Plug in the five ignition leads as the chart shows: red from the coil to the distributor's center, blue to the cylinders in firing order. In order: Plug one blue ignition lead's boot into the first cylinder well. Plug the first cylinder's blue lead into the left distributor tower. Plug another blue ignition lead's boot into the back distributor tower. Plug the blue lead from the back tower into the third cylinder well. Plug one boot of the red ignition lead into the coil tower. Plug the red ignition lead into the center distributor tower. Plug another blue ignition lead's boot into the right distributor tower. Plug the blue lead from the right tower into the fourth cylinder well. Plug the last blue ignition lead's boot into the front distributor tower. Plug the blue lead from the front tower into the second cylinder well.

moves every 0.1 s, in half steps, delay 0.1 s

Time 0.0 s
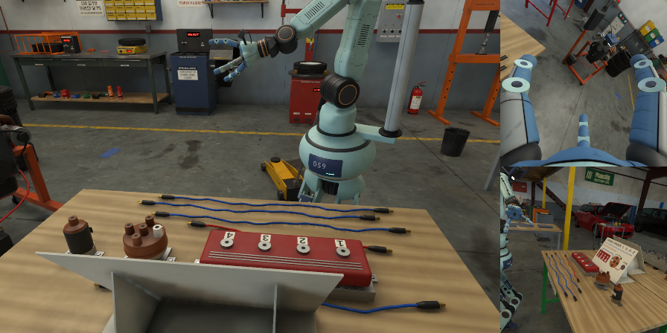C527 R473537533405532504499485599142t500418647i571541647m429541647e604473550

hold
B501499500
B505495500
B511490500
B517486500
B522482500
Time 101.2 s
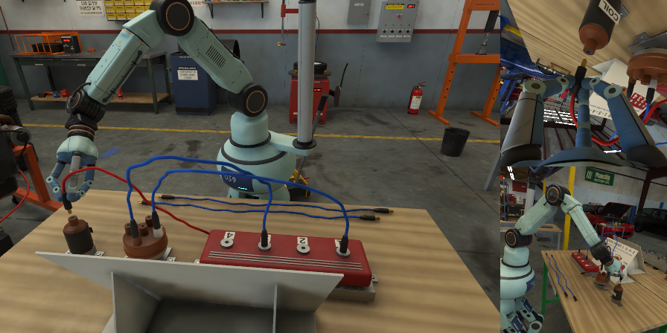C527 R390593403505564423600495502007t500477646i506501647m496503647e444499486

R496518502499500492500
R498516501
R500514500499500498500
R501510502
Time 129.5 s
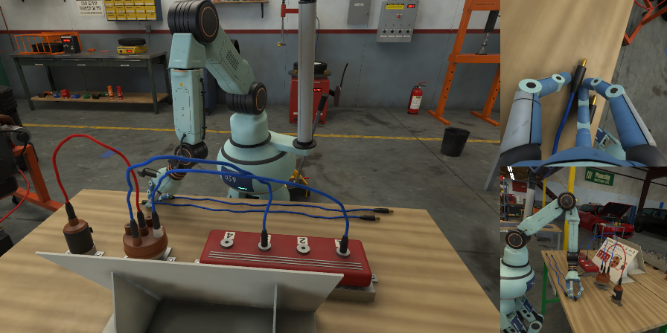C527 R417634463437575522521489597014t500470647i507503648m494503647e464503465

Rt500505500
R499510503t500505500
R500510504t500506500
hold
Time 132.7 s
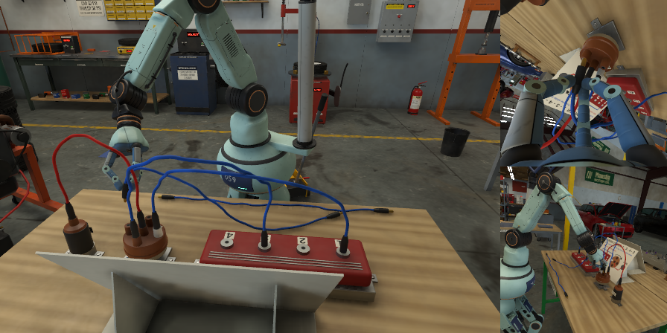C527 R423591411513570430596508527007t500478645i506501647m496503647e462486491

R507518460494500485500t500516493i476488482m523486482
R508522468497500493500t500514494i478490484m521488484
R507520480t500513494i479490485m520488485
R504514490
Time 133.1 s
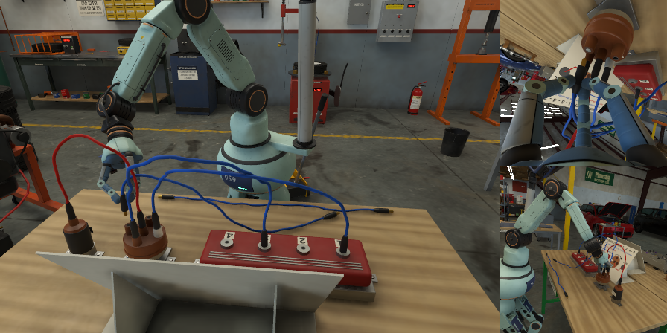C527 R425594401524565427596496528007t500477646i506501647m496503647e456492485

hold
hold
R500500500
hold
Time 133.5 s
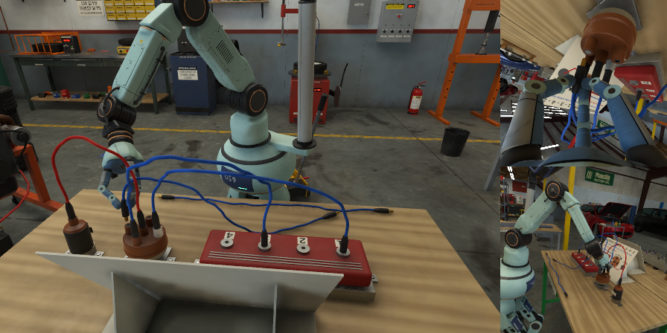C527 R425596400524565427596496528007t500477646i506501647m496503647e455493483

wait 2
R498502501500500496500
R496506500501500491500
R496510500500500489500
R496514500502500488500
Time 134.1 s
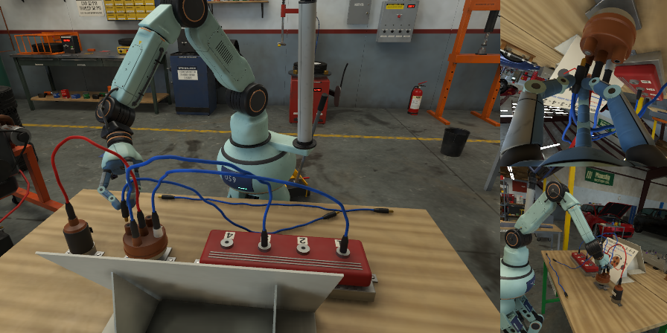C527 R425596400526564427596493528007t500477646i506501647m496503647e454494483

R498514501
R498514501
R500510500499500498500
R500506500
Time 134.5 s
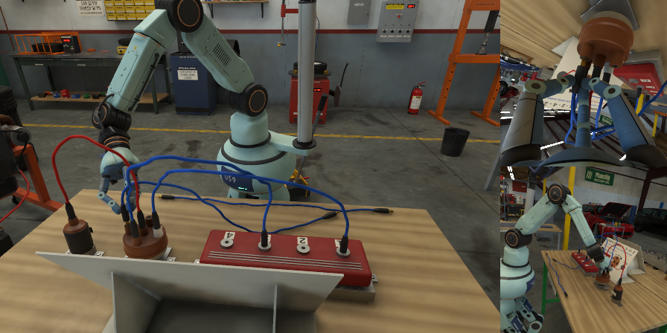C527 R425599400529563428595488528007t500477646i506501647m495503647e451497481

R500504500
hold
Rt500516493i477489482m522487482
Rt500518492i475488480m525486480
Rt500520491i472486477m527485477
hold
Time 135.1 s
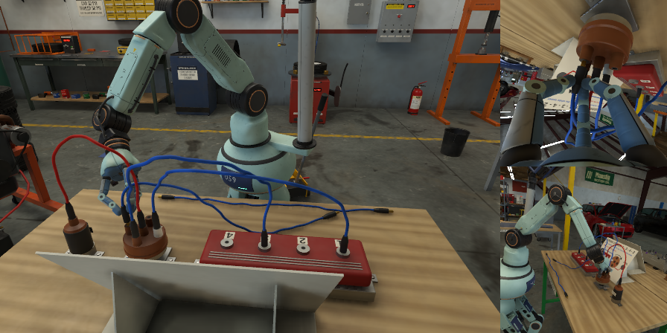C527 R425600400529562428595488528007t500477646i506501647m495503647e451497481

hold
R500506500t500526485i466482466m534480466
R499512498t500528484i464481464m535479464
R499518498i464481463m536479463
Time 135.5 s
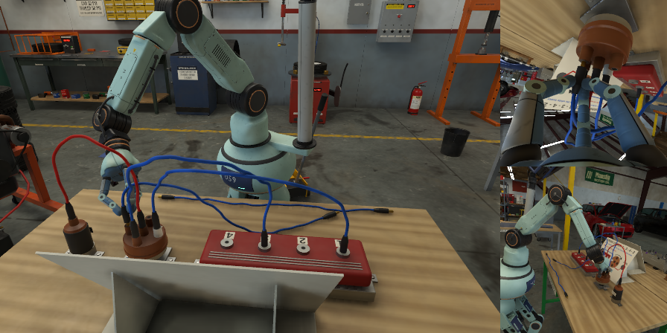C527 R425601400529562428595488528006t500478645i505501647m496503647e451497481

R501522497
R501520497
R501520497
hold
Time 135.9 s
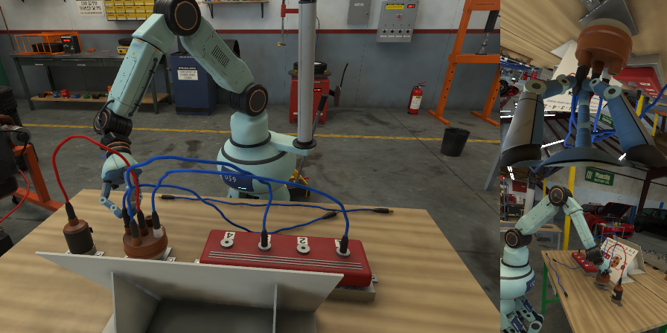C527 R425603400529562427595488528005t500479644i505502647m495504647e450499480

R499512498
hold
Rm536478462
hold
hold
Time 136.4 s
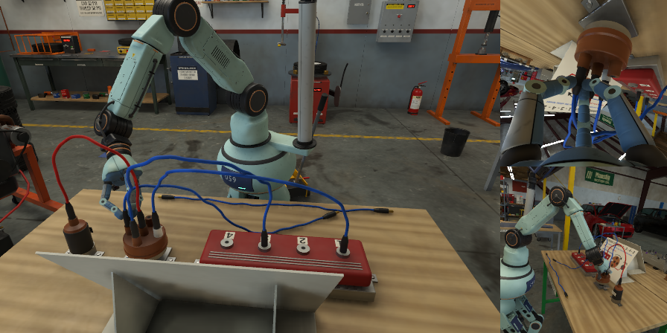C527 R425603400529562427595488528005t500479644i504502647m495504647e449499480

R499508498
R499504498
R499500498
R499496498
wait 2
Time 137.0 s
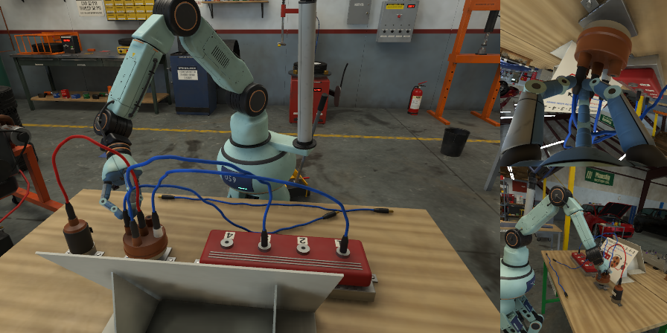C527 R425603400529563428595488528005t500479644i505502647m496504647e450499480

hold
hold
hold
Rt500492500i495498496m505496495
Rt500484499i503503500m496501500
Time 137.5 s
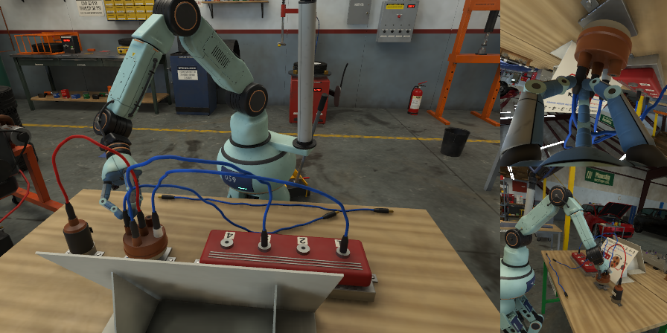C527 R425603399530563428595487528005t500479644i505502647m496504647e450499480

Ri503503500
R498500501t500487500m497501500
Rt500499502
Rt500504502m498500499
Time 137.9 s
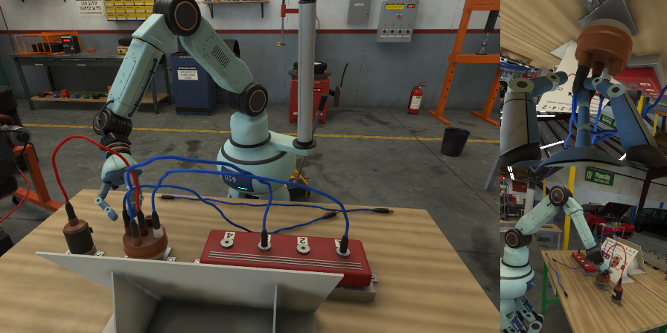C527 R425603399529562428595488528021t500463644i508504647m492505647e450499480

Rt500506501
hold
Rm500499500
hold
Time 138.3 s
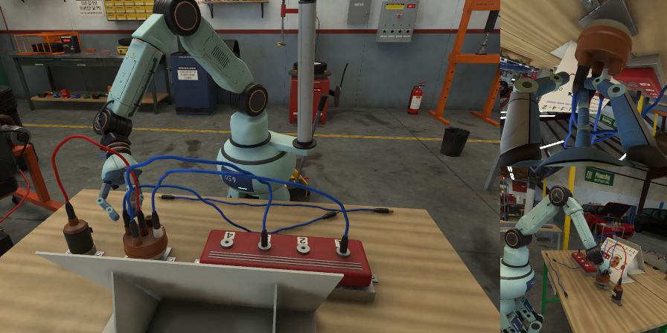C527 R425603399529562428595488528019t500468645i509504647m491505647e450499480

Rm501500501
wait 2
R499500503
R499498507
R496494517
R497492529502500499500
R503492542506504493500t500500501
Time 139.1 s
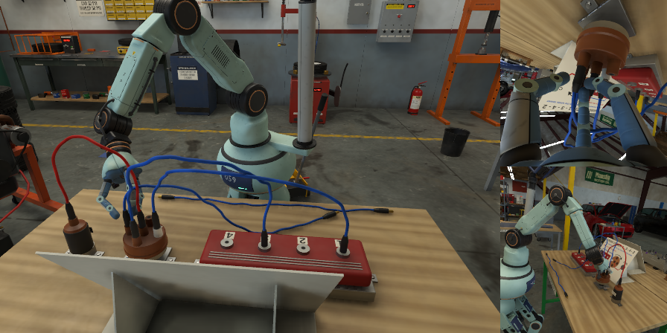C527 R424602401529563428595488528019t500468645i509504647m491505647e450498481

R514490553509510485500t500499501
R531492563515516479500
R547494569522522471500
R571496565529526462500
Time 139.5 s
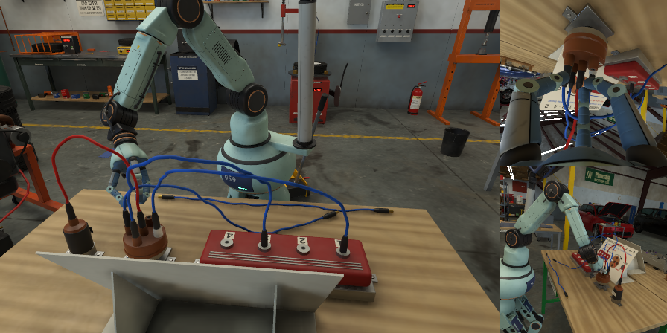C527 R427601412530564430595477520019t500467646i509505647m491505647e452493486

R590500558533530455500
R606504551537530454500
R613504541540528455500
R615506530538522458500
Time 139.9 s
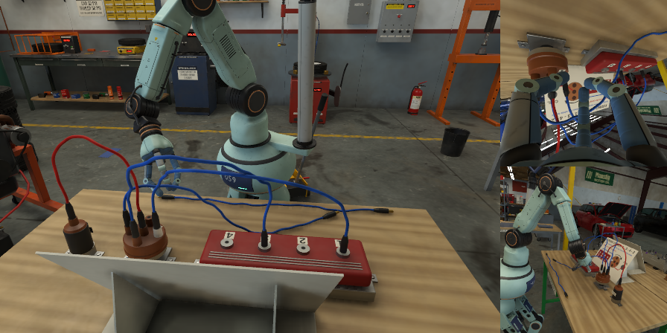C527 R446601426536569437584447491020t500467646i509505647m491505647e461486492

R615506521540520461500
R615506514542516465500
R613506511539514468500
R617508509539512470500
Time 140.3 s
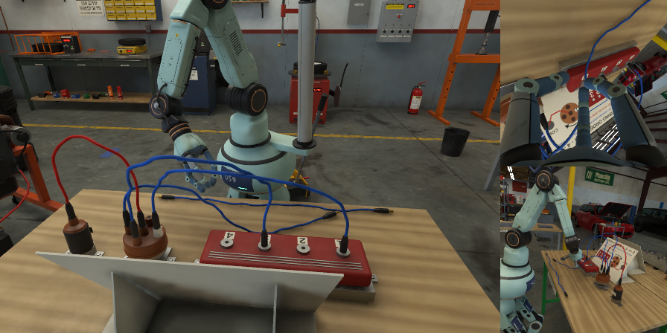C527 R471603431548573451562432461020t500467646i509505647m491505647e470482493

R619508508541510474500
R619512510543506478500
R622514511544504481500
R625518512546504485500
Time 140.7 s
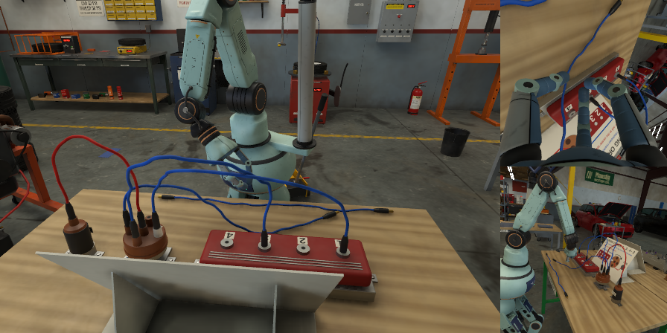C527 R497605434559574468544437436020t500467646i509505647m491505647e477482489

R625522514545502489500
R624526515544502492500
R621526514544502496500
R614530508539504501500
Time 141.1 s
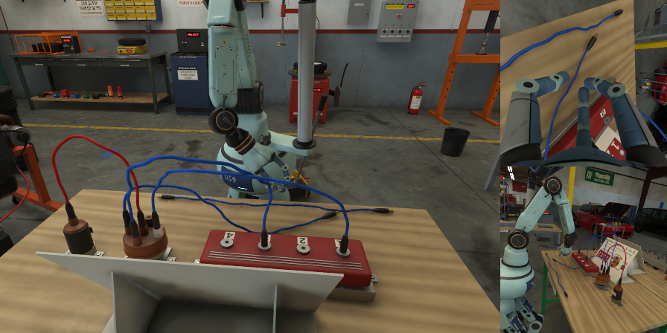C527 R525609437565575492537459417020t500467646i509505647m491505647e485485480

R606534503534504503500
R589538499525504502500
R570540496519504503500
R548540495512504502500
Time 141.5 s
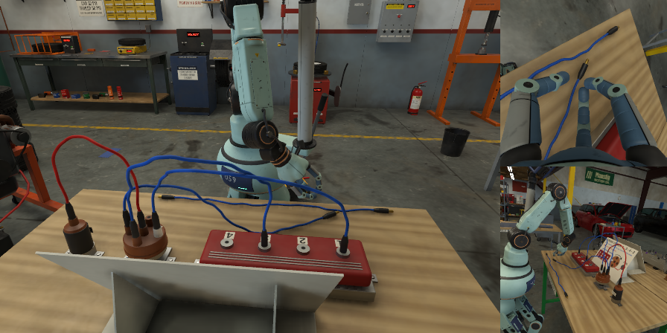C527 R548617439564576509535482408020t500467646i509505647m491505647e496492469

R530536494505502502500
R514526496
R507518497
hold
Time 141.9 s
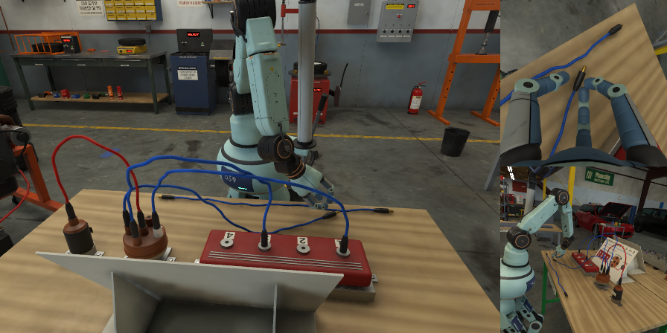C527 R555624438563576513533488406020t500467646i509505647m491505647e502498462

R500504500
hold
hold
hold
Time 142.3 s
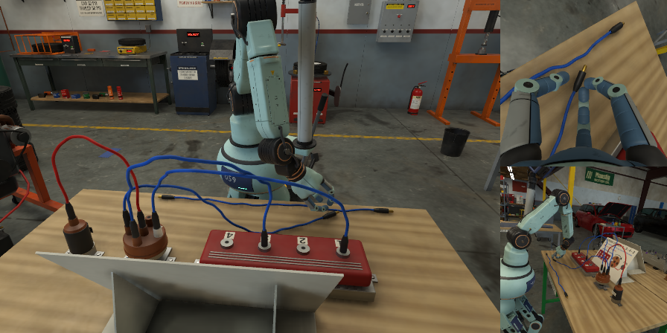C527 R555626438563576513533488407020t500467646i509505647m491505647e502499461

R502506495
R504514490501498497500
R509524485
R510532483499498498500
R508534488
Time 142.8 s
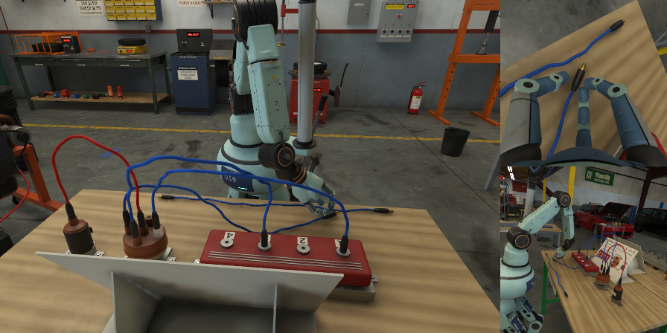C527 R556628436564576514534488407020t500467646i509505647m491505647e503502458

R506528493
R503518497
R501510497
R500506500
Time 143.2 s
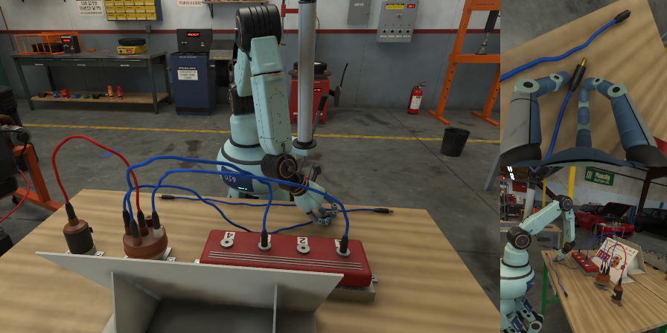C527 R558634434564575514535487407020t500467646i509505647m491505647e505507453

hold
Rt500499501m498499500
Rt500498501m496499500
Rm495498500
Rm495499501
Rt500497500m495500502
Rm495501503
Rt500505500i495497500m503499501
Rt500505500
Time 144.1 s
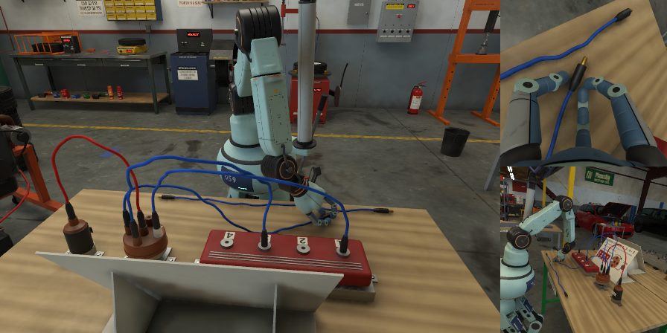C527 R558635434564575514535487407020t500466646i509505647m491504646e505507453

Rt500505500m504498500
R500504500t500505500i497499499
R500506500t500505500m503499500
Rt500505500
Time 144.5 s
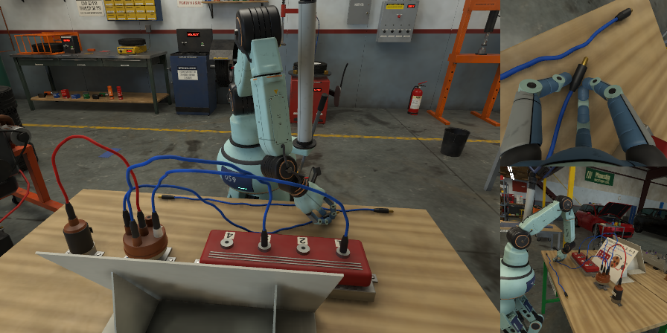C527 R558635434564575514535488407013t500471647i507502648m494503647e505507453

R502508499t500505500
Rt500501500i496499498m502499499
Rt500508497i486493492m511493493
R503508497t500516493i476488483m521488484
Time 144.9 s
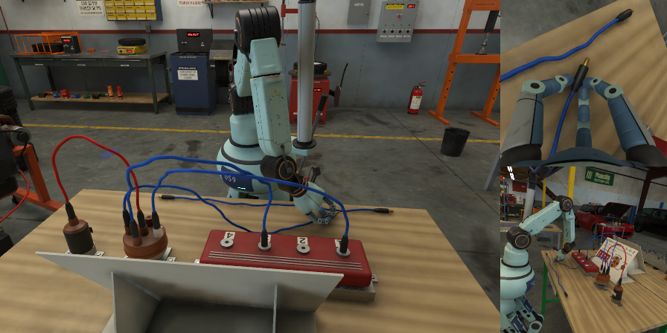C527 R557635434564575514535488407011t500474647i508503648m495503647e505508453

Rt500522490i470485476m527485477
Rt500520491
hold
hold
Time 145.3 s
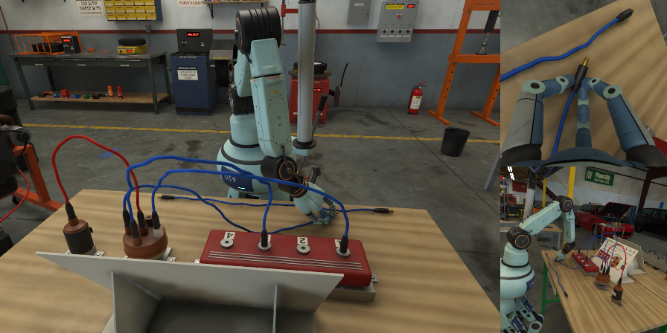C527 R558635434564575514535488407007t500476645i506501647m496502646e505508452

R501502497
R501496497
R501484497
R499468498498500501500t500517493i474487480m523487482
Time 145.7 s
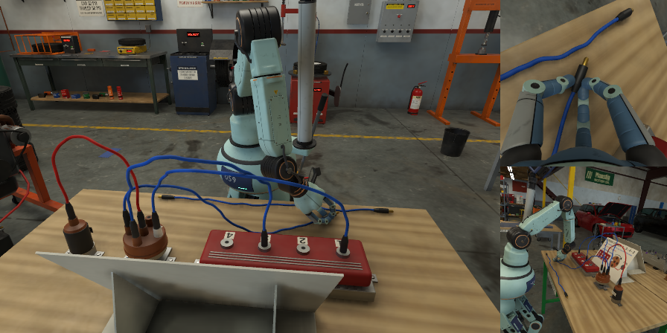C527 R558635434564575514535488407007t500477645i506501647m496502646e505508453

R496452491488498503500t500513495i478490484m519490486
R495438483477494508500
R492426471464492513500
R488418457451490518500
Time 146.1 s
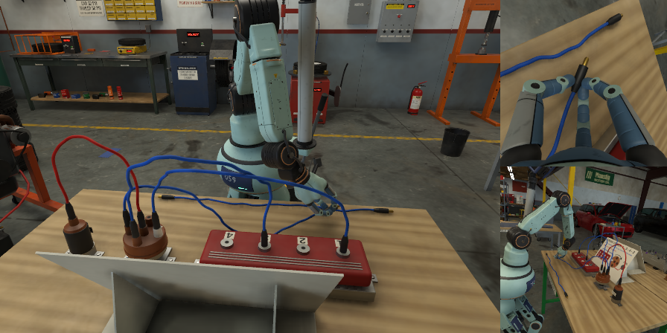C527 R557625432562578508537481409007t500476646i506501647m496502646e504499461

R484416446438486524500
R483414435430484530500
R482424438435486532500t500516494i475488482m522488484
R481432441442488531500t500514494i477489483m520489485
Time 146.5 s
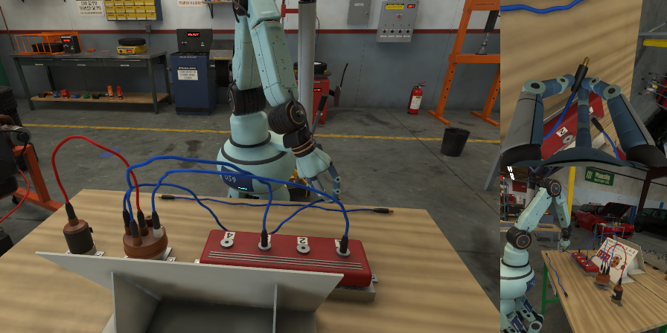C527 R553607420548585478551453428007t500476646i506501647m496502646e502484480

R473442446449490533500t500518492i473487479m524487481
R457450449455494538500t500520491i471486477m526486478
R440458451459500541500
R422472459466504543500
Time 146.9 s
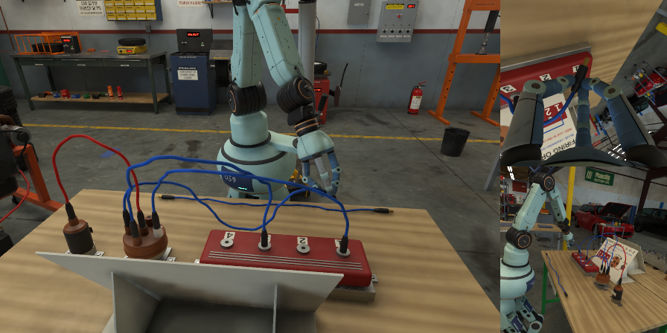C527 R546594408529581448569445453007t500477646i506501647m496502646e500479490

R406488468477508542500i471485476m526485478
R392504476485512541500
R384512482489516541500
R385516484494516542500
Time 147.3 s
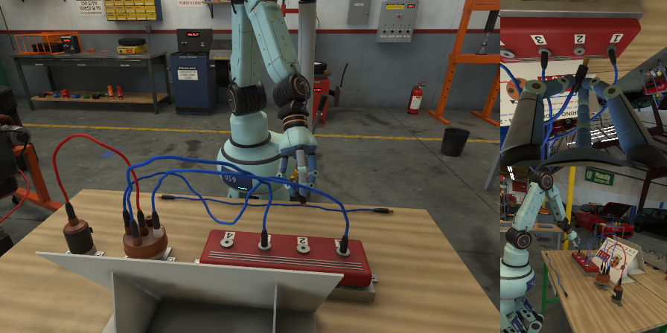C527 R525590400501574433582461458007t500477646i506501647m496502646e498478492

R389518484497516540500
R398522480499516538500
R410528477500514530500
R429534476501510523500
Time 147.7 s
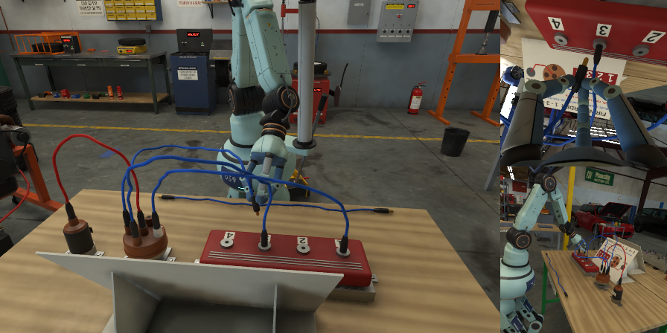C527 R500593397472568432585484449007t500477646i506501647m496502646e498481486

R447534477501508517500
R466532477
R480528483t500517492i473487479m524486480
R488520488t500513495i478489485m520489486
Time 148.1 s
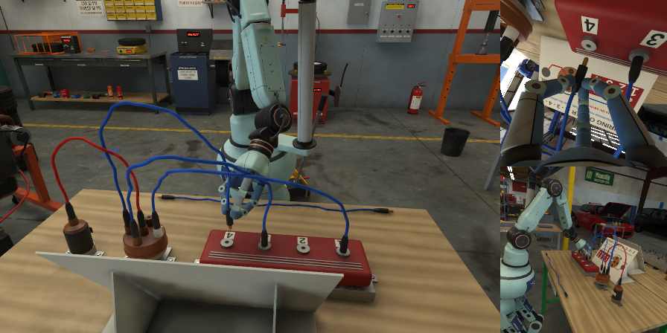C527 R488599391460564435583495445007t500477646i506501647m496502646e498486476

R495512493
Rt500513494i478489484
hold
hold
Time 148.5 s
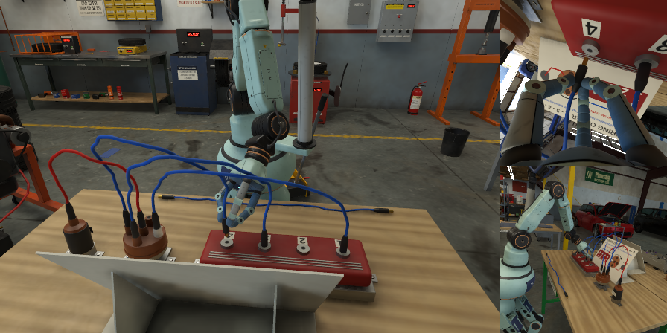C527 R486602390460564435583495445007t500477646i506501648m496502647e498488473

hold
hold
hold
hold
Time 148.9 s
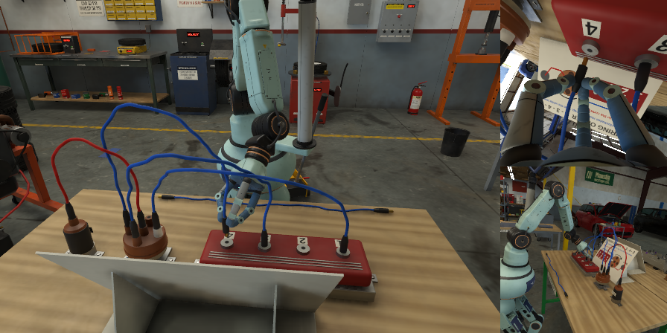C527 R486602390460564435583495445007t500477646i506501648m496502647e498488473

R500504500498500501500
R501506502494500502500
R501512502491502504500
R502514504488502503500
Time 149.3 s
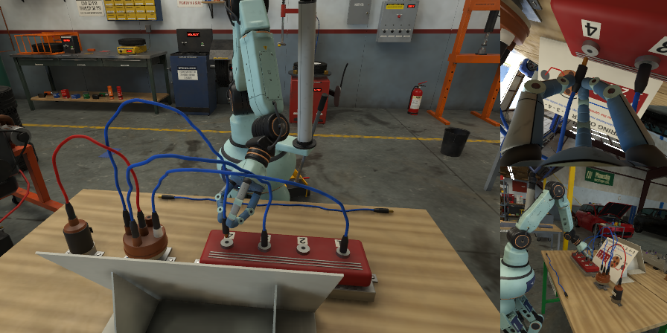C527 R486603390460563433583495445007t500477646i506501648m496502647e498489472

R501514502490500502500
R501514502
R501512502
R500510500
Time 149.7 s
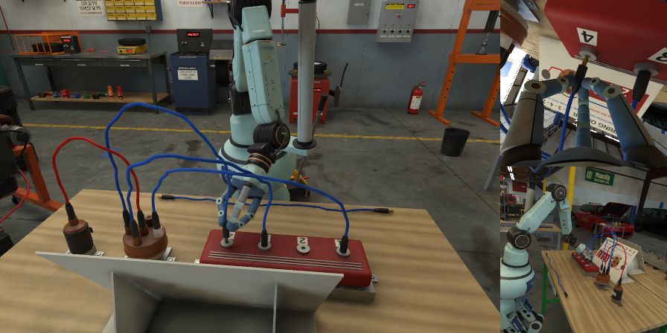C527 R486606390458558430583493445007t500477646i506501648m496502647e500492468

R500508500
R500506500
hold
Rt500515494i475488482m522487483
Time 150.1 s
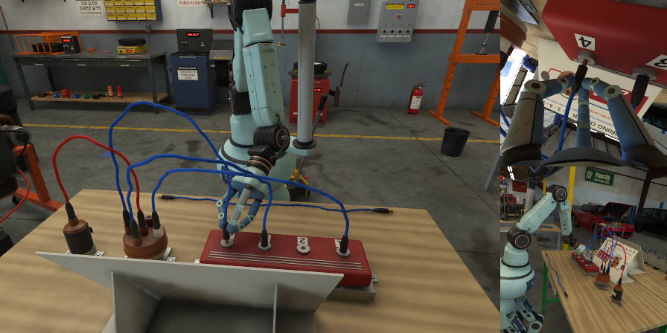C527 R487607390458557430583493445007t500477646i506501648m496502647e500493467

Rt500517492i473487479m524486480
Rt500519491i471485476m527485477
hold
hold
R500506500t500526486i464481465m534481467
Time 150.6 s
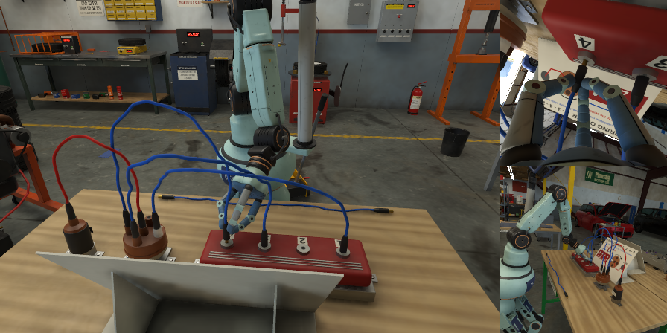C527 R487607390458557430583493445007t500477646i506501648m496502647e500493467

R500510500t500528484i462480462m535480464
R499514498i462480461m536480463
R499518498
R498516501
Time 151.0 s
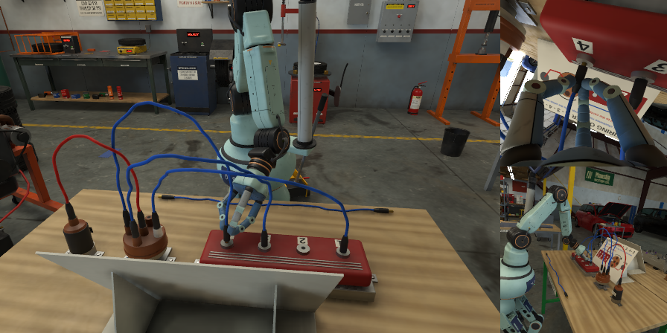C527 R487609390458557430583493445005t500478645i505501647m496502647e500494466

R498516501
hold
hold
hold
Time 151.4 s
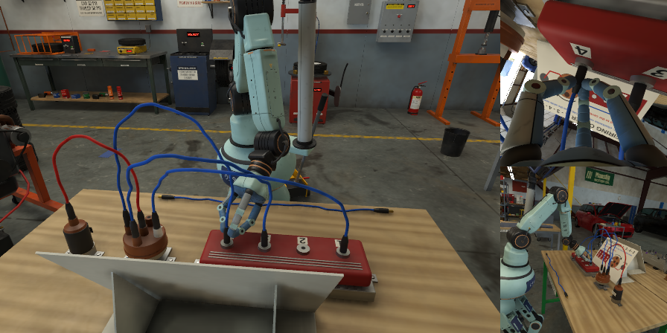C527 R487610390458557429583493445005t500479644i505502647m496503647e500495464

hold
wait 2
R500502500
R500498500
R500496500
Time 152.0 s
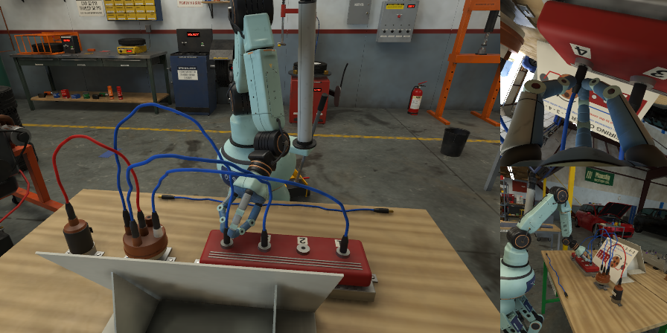C527 R487610390458557430583493445005t500479644i505502647m496503647e500495465

hold
hold
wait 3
R500498500t500492499i492497493m505497495
Rt500484499i503503499m495502500
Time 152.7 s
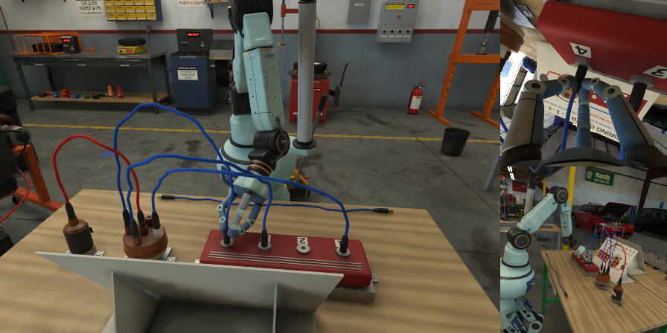C527 R487610390458558430583493445006t500478644i506501648m496503647e500495465

Rt500485498
Rt500488500
Rt500499502i501502500
Rt500503503
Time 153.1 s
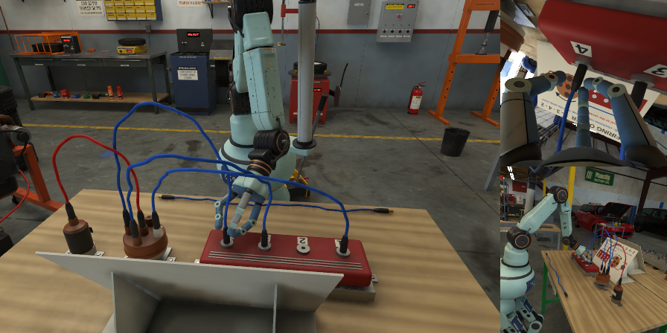C527 R487610390458558430583493445022t500461643i508504647m492504647e500495465

Rt500505502
Rt500503501
Rt500501501
hold
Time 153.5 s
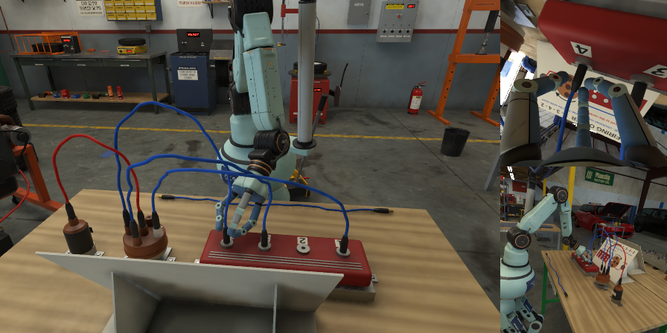C527 R487610390458558430583493445020t500466646i509505646m491504647e500495465

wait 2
R503500501
R504498505
R510494513
R516492523501500502500
